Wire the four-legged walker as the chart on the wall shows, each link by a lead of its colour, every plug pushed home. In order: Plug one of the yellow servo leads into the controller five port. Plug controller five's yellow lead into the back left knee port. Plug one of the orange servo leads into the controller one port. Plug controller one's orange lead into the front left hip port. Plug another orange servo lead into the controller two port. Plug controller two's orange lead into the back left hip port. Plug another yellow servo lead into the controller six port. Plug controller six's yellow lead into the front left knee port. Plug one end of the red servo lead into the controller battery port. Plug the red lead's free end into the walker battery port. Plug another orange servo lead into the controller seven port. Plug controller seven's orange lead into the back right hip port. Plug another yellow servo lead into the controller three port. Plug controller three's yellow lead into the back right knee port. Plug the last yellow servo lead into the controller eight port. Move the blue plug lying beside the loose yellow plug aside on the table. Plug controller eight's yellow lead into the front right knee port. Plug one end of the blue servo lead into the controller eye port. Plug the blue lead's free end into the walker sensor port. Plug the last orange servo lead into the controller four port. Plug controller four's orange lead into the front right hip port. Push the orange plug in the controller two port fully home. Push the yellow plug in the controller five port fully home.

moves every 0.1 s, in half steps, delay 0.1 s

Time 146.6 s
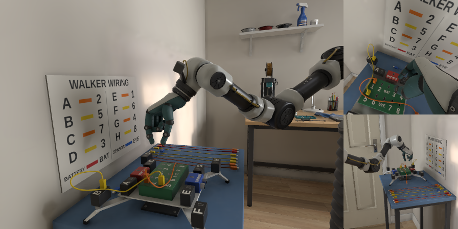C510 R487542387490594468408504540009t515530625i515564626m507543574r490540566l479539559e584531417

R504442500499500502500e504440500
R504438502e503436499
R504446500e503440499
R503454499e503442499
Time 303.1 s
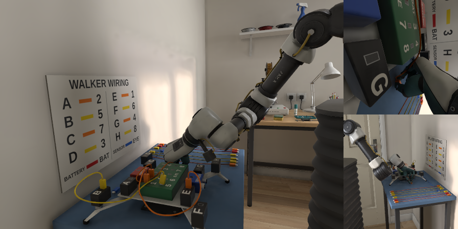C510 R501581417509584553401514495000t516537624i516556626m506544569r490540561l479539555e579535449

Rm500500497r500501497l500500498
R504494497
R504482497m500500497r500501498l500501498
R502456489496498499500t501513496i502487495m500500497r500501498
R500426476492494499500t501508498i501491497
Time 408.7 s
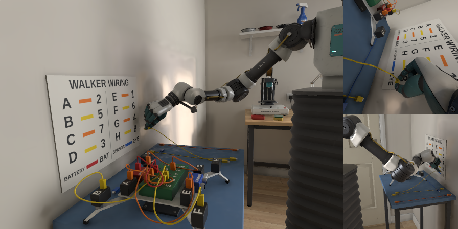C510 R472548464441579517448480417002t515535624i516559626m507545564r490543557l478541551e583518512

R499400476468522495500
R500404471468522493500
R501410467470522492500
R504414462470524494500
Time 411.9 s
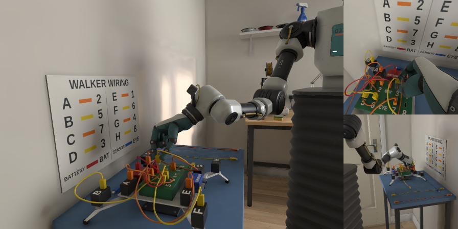C510 R487555389471583452410495544002t515535625i516559626m507545564r490543557l478541551e592526443

R504510501497498497500
R505514503497498497500
R505514503
R505508503
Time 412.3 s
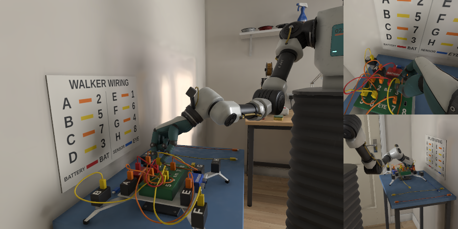C510 R487558389473583450410497543002t515535625i516559626m507545564r490542557l478541551e592526444

R505504505
R505500505i502491497
Rt501510497i502489497m500500499
Rt501512496i502488496r500501499
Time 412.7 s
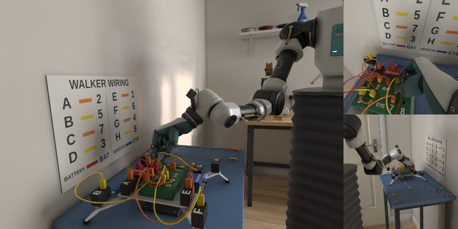C510 R488559390473583450410497543002t515535625i517558626m507545564r490542557l478541551e592527445

Rt501513495i502486495
Rt501515495i502485494m500500499
Rt502520493i503480492
Rt503530487i504470485m500500501r499500500
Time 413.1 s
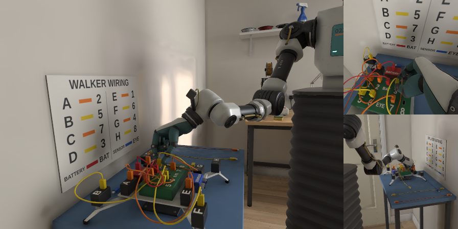C510 R488559390473583450410497543001t515535624i518558626m507545563r490543556l478541551e592527445

Rt504534484i503467482m500500501
R502502500500496498500t505530486i500470484m500500499l500501500
R502508502499492496500t508532485i504469483m500500499
R505512503499490496500t509534484i505468482
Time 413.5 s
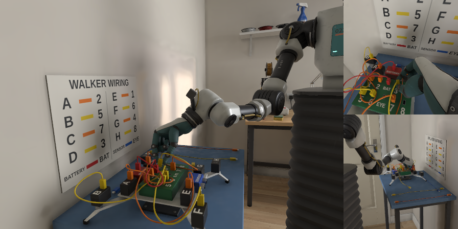C510 R488559390475582449409498542000t510536624i518556625m507545563r489543556l478542551e592527445

R504518501500490498500
R504522501502492498500t510535483i506468482
R504526501503494497500
R506528501503496497500
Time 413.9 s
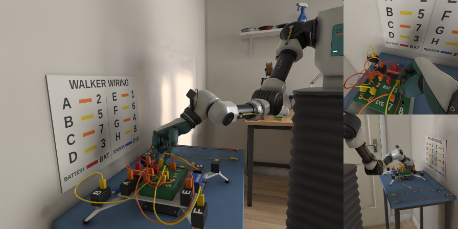C510 R488559390478582447407498536000t508536624i517554625m507545563r489543556l478542551e591527447

R506530499
R506530499
hold
hold
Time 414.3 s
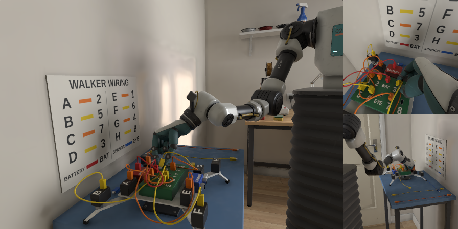C510 R488560391478582447406498535000t506536623i517554625m507545563r489543556l478542551e591527447

hold
R505522495501512496500
R505522493501524496500
R505522493502520498500
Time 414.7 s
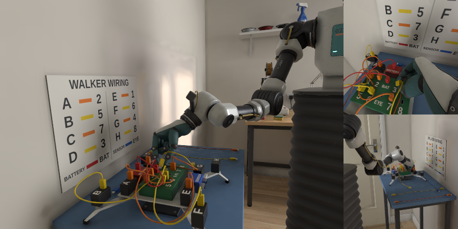C510 R488560391476582448408499540000t505537623i517554625m507545563r489543556l478542551e591527447

hold
R503524495
hold
hold
R503524493502512498500
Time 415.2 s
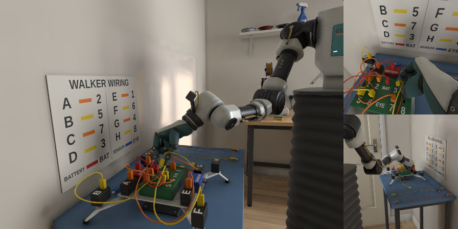C510 R488560390473582450411498545000t504537623i517554624m507545563r489543556l478542551e592526444

R502526491502524498500
R502526491502520498500
hold
hold
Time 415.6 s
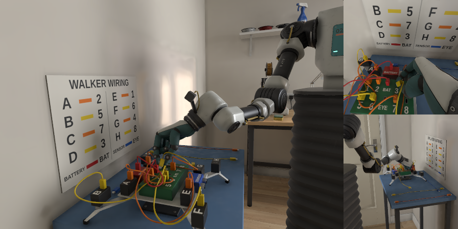C510 R487560390467582453417499555000t502539622i517552624m507545563r489543556l478542551e592525441

R501528496
hold
R503528495
hold
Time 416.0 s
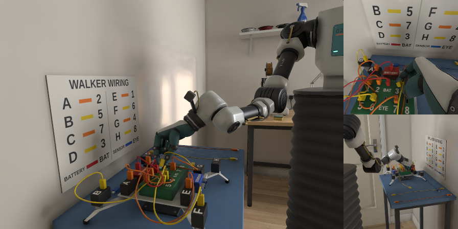C510 R487560390467582453417499555000t501539621i518551624m507545563r489543556l478542551e591524441

hold
R503530493502512498500
R500530492502524498500
R500530492502520498500
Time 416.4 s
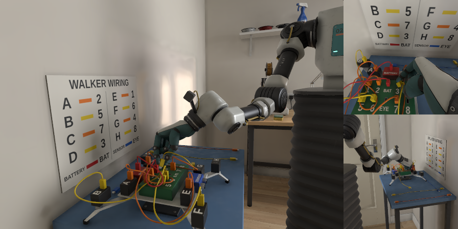C510 R487560390465582454420499560000t500540621i518550624m507545563r489543556l478542551e591524440

hold
R503530497t520528488r500500499
Rt521524490i504481488
hold
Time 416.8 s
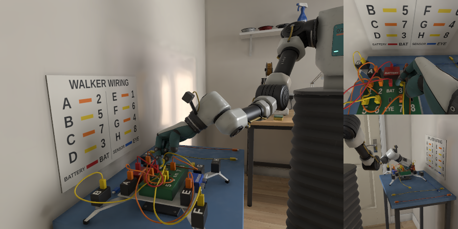C510 R487560388463582457424499564000t496547617i519540619m507545563r489543556l478542551e591522437

Rt521522492i503485491
hold
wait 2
R500512508
R498500509
